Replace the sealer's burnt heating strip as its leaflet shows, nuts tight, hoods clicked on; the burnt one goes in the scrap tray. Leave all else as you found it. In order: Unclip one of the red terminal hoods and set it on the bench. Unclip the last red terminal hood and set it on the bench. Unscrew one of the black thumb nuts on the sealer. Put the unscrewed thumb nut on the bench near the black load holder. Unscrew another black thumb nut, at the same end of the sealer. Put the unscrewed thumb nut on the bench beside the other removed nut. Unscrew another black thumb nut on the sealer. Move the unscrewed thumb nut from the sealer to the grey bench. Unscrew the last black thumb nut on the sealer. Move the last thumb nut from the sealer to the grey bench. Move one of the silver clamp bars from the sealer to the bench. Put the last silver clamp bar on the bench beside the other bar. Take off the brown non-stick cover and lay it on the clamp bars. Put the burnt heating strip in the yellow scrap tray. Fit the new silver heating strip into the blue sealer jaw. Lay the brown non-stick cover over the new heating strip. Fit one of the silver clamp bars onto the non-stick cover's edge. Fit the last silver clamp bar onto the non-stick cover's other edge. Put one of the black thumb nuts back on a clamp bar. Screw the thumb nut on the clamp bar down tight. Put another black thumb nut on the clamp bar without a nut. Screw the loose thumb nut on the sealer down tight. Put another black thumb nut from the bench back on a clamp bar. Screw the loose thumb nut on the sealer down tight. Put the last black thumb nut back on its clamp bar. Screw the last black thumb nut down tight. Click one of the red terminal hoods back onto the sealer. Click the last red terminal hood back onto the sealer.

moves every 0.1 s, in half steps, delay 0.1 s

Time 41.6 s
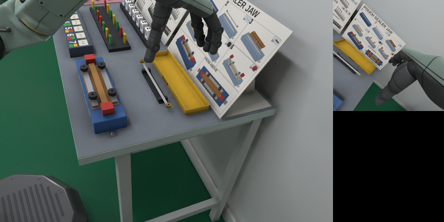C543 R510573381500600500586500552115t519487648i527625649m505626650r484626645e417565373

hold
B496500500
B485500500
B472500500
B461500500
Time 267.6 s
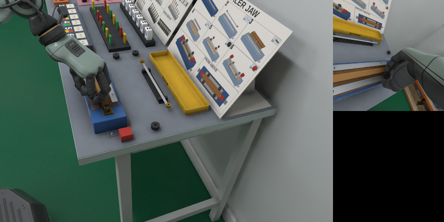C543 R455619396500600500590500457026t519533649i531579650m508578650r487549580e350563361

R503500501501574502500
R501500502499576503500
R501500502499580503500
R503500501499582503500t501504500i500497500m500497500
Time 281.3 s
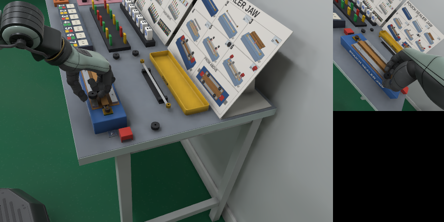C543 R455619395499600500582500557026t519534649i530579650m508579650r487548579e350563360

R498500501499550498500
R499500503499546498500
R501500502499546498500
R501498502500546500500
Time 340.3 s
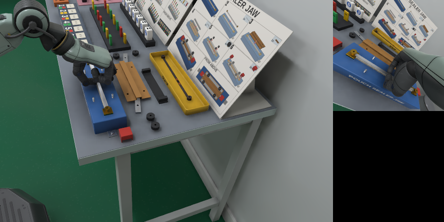C543 R456626414504600500594496533000t522545628i525566630m508553583r487549573e353594363

Rt500499500i499504501
Rm500500502r500500502
hold
Rm500500502
hold
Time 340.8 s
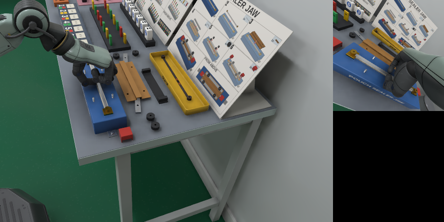C543 R456626414504600500594496533000t522543628i524571631m508553584r486549575e353594363

hold
R500482500
R504464507t500498500i500501499
R527470527t500494501i499505500m500500502r500499502
R551484548502502499500t500491501i499508500m500500503r500499504
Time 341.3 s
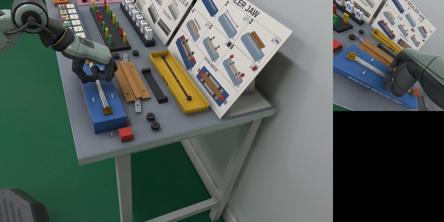C543 R456622414504600500594496533000t522543628i524571630m508553585r486549575e354594364

R562494562m500500504
R564500566502502499500
R562508562r500500501
R555518555502502499500
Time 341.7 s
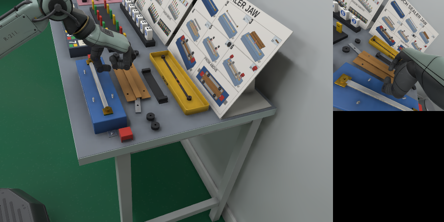C543 R469621427504600501595496531012t522534629i523579631m508553589r487548579e368591372

R535532535
R514540515
R502528503
hold
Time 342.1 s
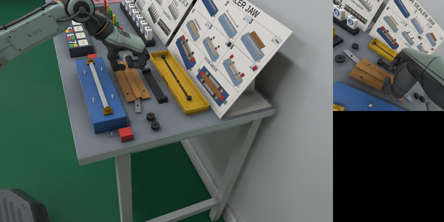C543 R478627435504600501595496530013t522534629i523579631m508553589r487548579e376589377

R499500498501500497500
hold
R500504500
R500518500
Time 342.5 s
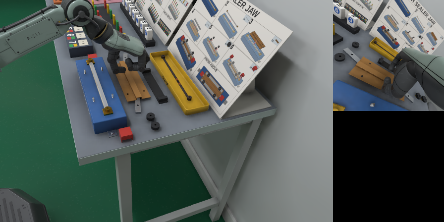C543 R478628435505600501595495531013t522534629i523579631m508553589r487548579e375589377

R500532500
R499532498
R500524500
R500518500
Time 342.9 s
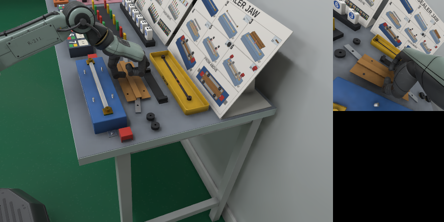C543 R478634435505600501595495531013t522534629i523579631m508553589r487548579e374589376

R498514501
hold
R499504498
Rt500501501i500498500
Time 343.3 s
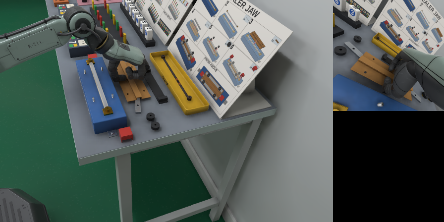C543 R477636435505600502595495531012t522534628i523579631m508553589r487548579e374589376

Rt500504501i501495500
hold
Ri501495500
Rt500502500i500495500
Ri499500500
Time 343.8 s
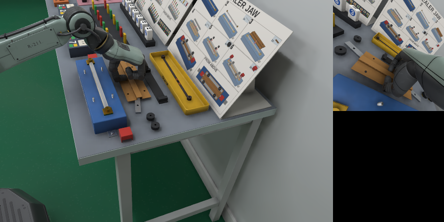C543 R477636435505600502595495530006t522538628i524574631m508553589r487548579e374589376

Rt500502500i500501500
Rt500500499i500497498
Rt500503498i501493497m500500496r500500497
Rt501505497i502490496r500500496
Rm500500496
Rt501507498m500500496r500500497
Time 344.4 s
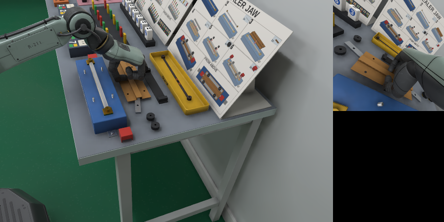C543 R478636435505600502595495530004t522539627i524572630m508553586r487548577e374590376

Ri501492497m500500496r500500497
Rm500500496r500500497
Rm500500496r500501497
R500502500r500501497
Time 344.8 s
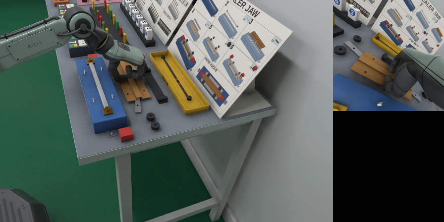C543 R478636435505600502595495530004t522539628i524571630m508553581r487548573e374589376

R500498500m500500497r500501497
R500492500m500501497r500501497
R500486500
R500480500
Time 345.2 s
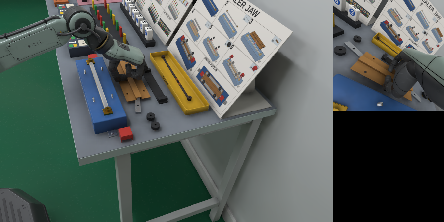C543 R477636435505600501595495531004t522539628i524571631m508553577r487550569e374590376

R500474500r500502499
R500474500
R500484500
hold
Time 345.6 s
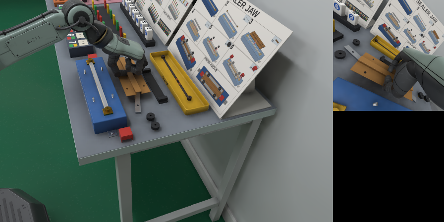C543 R477631435505600501595495531004t522539628i524571631m508554576r486552568e374589377

hold
R500480500
R498460497
R481448482
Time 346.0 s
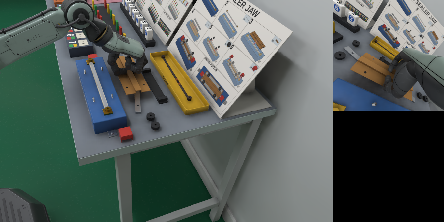C543 R477629435505600501595495530004t522539628i524571631m508554576r486552568e375589377

R462450463501500502500
R446470447503498501500
R438490438503498501500
R434502436
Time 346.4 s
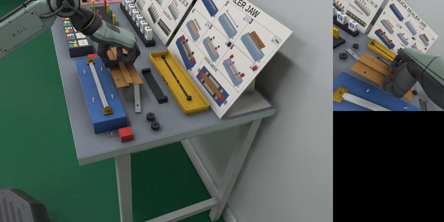C543 R470619428506600503595494531004t522539628i524571631m508554576r486552568e369591372

R440504441501498502500
R457512456
R476520475501500502500
R491516489
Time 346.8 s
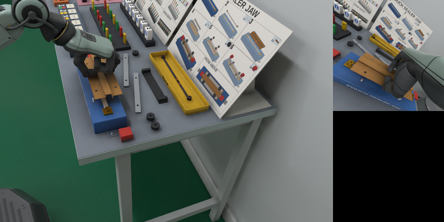C543 R457620415506600505595493532004t522539628i524571631m508554576r486552568e355594364

hold
R499500498
R497498499498500501500
hold
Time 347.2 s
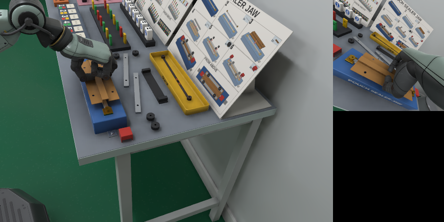C543 R456622414505600505595494532004t522539628i524571631m508554576r486552568e353594363

R500500500
hold
hold
R501506502
R499512503
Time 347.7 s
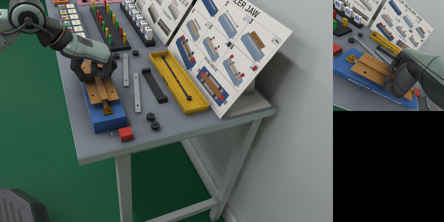C543 R456622414505600504595494532004t522539628i524571631m508554576r486552568e353594363

R498512501
R500510500
R500506500502500499500
hold
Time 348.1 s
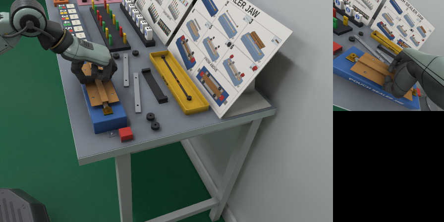C543 R456624414504600504595494532004t522539628i524571631m508554576r486552568e352594363

hold
hold
R500504500
R500508500
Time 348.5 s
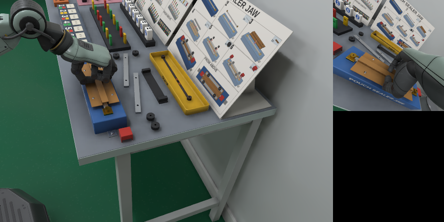C543 R456625414505600505595494532004t522539628i524571631m508554576r486552568e352594362

R500508500
R500508500t501506498i501494497
Rt500502499i500498499
Rt500499500i500501500
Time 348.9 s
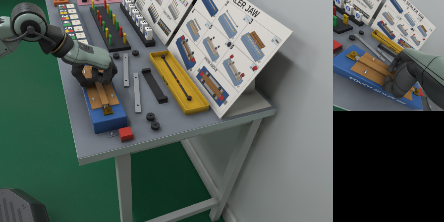C543 R456627414505600505595494532004t522539628i524571631m508554576r486552568e351595362

hold
Rt500499500i500501500
Rt500499500i500501500
Rt500496500i500503500
Rt500495500i499504500
Rt500497500i499505500m500499503r500499503
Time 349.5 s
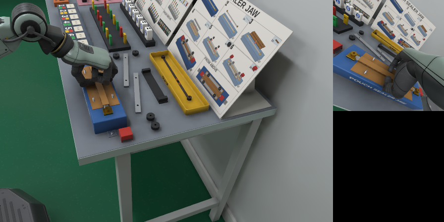C543 R456626414505600505595494532008t522536628i524573631m508554576r486552568e351595362

Rt500500501m500498508r500497507
Rt500501500m500498509r500497508
Rt500501500m500499508r500498508
Rm500500506
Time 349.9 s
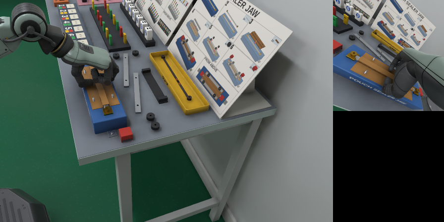C543 R456626414505600505595494532012t522534629i523578631m508552583r487549574e351595362

Rm500501504r500500503
Rr500500502
R500498500
R500482500
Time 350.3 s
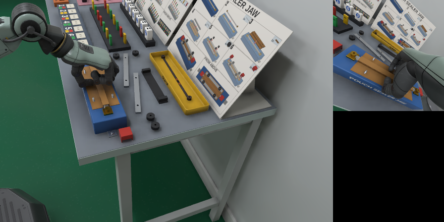C543 R456626414505600505595494532012t522534628i523579631m508552589r487549579e351595362

R508466502500502500500
R535468510498508501500
R564480518498516501500
R582492523497520499500
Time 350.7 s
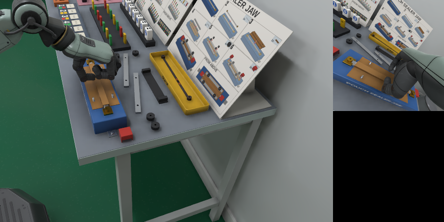C543 R459621415505600505595494529012t522534628i523579631m508553589r487548580e356594364

R586500522496520501500
R584508522497520499500
R574520518497518499500
R548534512499512498500
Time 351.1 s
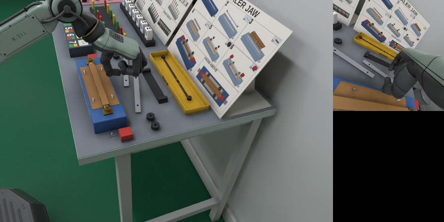C543 R478621420504600502599495514012t522534628i523579631m508553589r487548580e373590373

R519540504
R503526501
R497508499
hold
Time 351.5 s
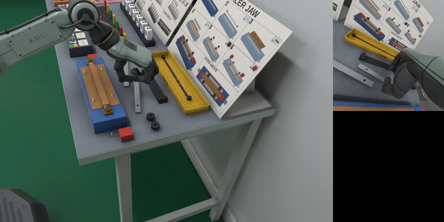C543 R485628422505600501599495509012t522534628i523579631m508553589r487548580e377589375

hold
R500522500
R500542500
R499544498
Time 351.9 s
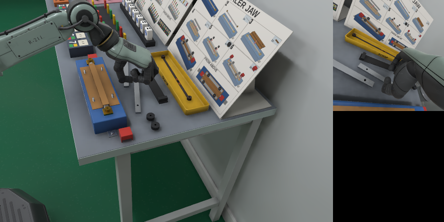C543 R485630422505600501599495509012t522534628i523579631m508553589r487548580e376589375

R500534500
R500524500
R500516500
R500508500
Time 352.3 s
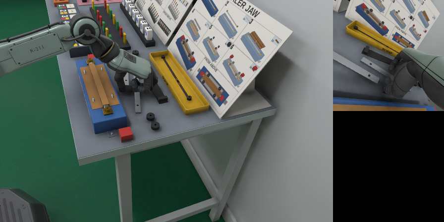C543 R485638422505600501599495509012t522534628i523579631m508553589r487548580e376589375

hold
Rt500501501i500498500
Rt500505501i501495500
Ri501495500
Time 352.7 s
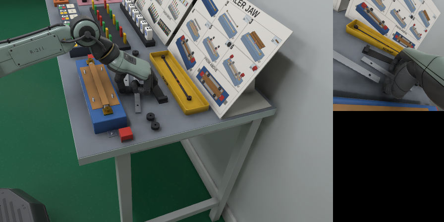C543 R485639422505600501599495509012t522534628i523578631m508553589r487548580e376589375

Ri501495500
Rt500502500i500495500
Rt500496500i500495500
Ri500495500
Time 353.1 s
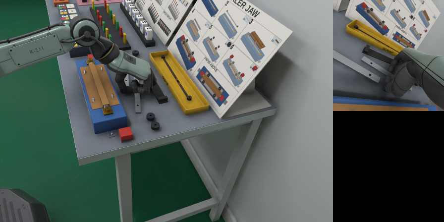C543 R484638422505600501599495509004t522539629i524572631m508553589r487548580e375589375

Rt501500499i501498498r500500499
Rt501505498i501496497m500500496r500500497
Rt501508497i501494496r500500496
hold
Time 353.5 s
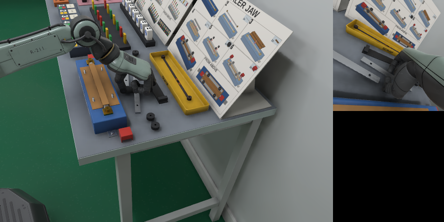C543 R485639422505600501599495509004t522537628i525569630m508553588r487549579e376589375

Rt500507498i501493497m500500496r500500497
Rr500500497
Rm500500496r500500497
Rm500500496r500501497
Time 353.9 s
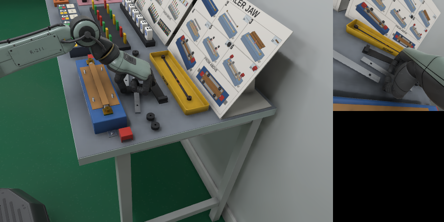C543 R484639422505600501599495509003t522538628i524569630m508553583r487549574e375589375

Rr500501497
R500496500m500500496r500501497
R500492500
R500486500t501508497i501492496m500501497r500501497
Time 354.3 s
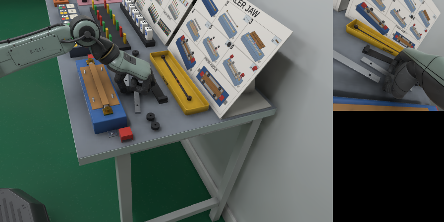C543 R484638422505600501599495509003t522538628i524569630m508553579r487550571e375589375

R500480500
R500474500
R500474500r500501499
R500484500
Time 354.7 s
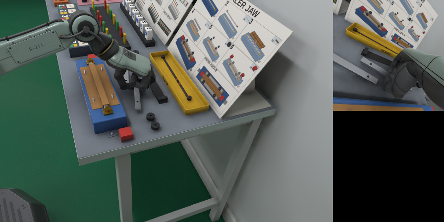C543 R484634422505600501599495509003t522539628i524569630m508554576r487551568e376589375

hold
hold
R500480500
R497460499
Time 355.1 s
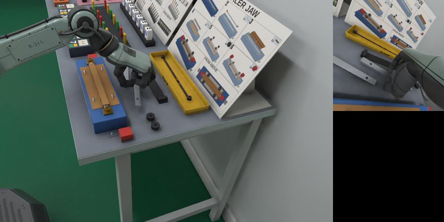C543 R484632422505600501599495509003t522539628i524569630m508554576r486551567e376589375

R485444495500498500500
R466438491500494500500
R441458483501488502500
R421484478499482503500
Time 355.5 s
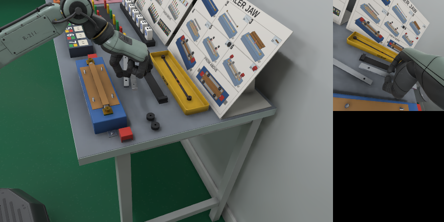C543 R481621421506600501599494511003t522538629i524568630m508554576r486551567e374590374

R411498474501480502500
R411502474501482502500
R417502475501482502500
R424504478501484502500
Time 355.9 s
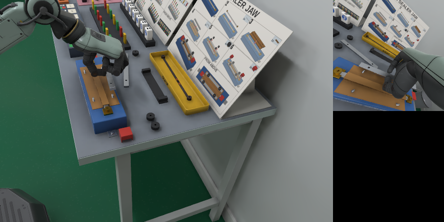C543 R462619415505600503597494524003t522538629i524568630m508554576r486551567e359594366

R447516485501490504500
R470524491501492504500
R486518497t495512494i502490496
hold
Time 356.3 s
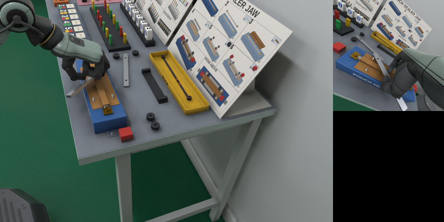C543 R451621412504600504595494532008t528536631i524572631m508554576r486551567e348595361

R497502502498498501500
Rt493510494i502487493
hold
R499500503
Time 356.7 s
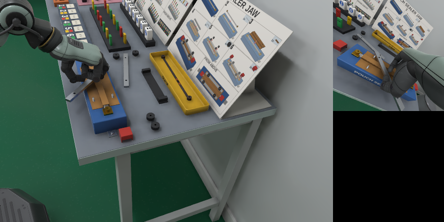C543 R450622412504600504595495532007t528538630i523574634m508554576r486551567e348595360

R504500502500492500500
R508500505500488500500
R510500505500486500500t493509496i503486492
R512502504500486500500
